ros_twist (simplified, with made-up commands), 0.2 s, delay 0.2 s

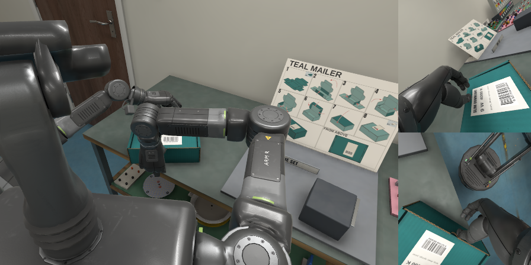R 458 4 854, 70 9 -71, -70 -9 -71, 28, tips 15 25 125, 23 68 126, 6 69 125, -10 41 66, -21 39 60. L 622 -13 910, 16 -39 -91, -35 84 -42, 14, tips 15 -32 125, 23 -61 125, 7 -61 125, -10 -40 66, -21 -39 59. Base. Camera -83 -154 1441, 76 5 -65, 8 -100 3

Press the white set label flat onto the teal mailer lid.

right_twist: {linear: {x: 0.058, y: 0.005, z: 0.002}, angular: {x: 0.00, y: 0.00, z: 0.00}}
right_gripper: {position: 0.028}
right_thumb: {thumb_x: 0.000, thumb_y: 0.000, thumb_z: 0.000}
right_index: {index_x: 0.000, index_y: 0.000, index_z: 0.000}
right_middle: {middle_x: 0.000, middle_y: 0.000, middle_z: 0.000}
right_ring: {ring_x: 0.000, ring_y: 0.000, ring_z: 0.000}
right_little: {little_x: 0.000, little_y: 0.000, little_z: 0.000}
left_twist: {linear: {x: 0.045, y: -0.013, z: 0.002}, angular: {x: 0.00, y: 0.00, z: 0.00}}
left_gripper: {position: 0.014}
left_thumb: {thumb_x: 0.000, thumb_y: 0.000, thumb_z: 0.000}
left_index: {index_x: 0.000, index_y: 0.000, index_z: 0.000}
left_middle: {middle_x: 0.000, middle_y: 0.000, middle_z: 0.000}
left_ring: {ring_x: 0.000, ring_y: 0.000, ring_z: 0.000}
left_little: {little_x: 0.000, little_y: 0.000, little_z: 0.000}
cmd_vel: {linear: {x: 0.000, y: 0.000}, angular: {z: 0.00}}
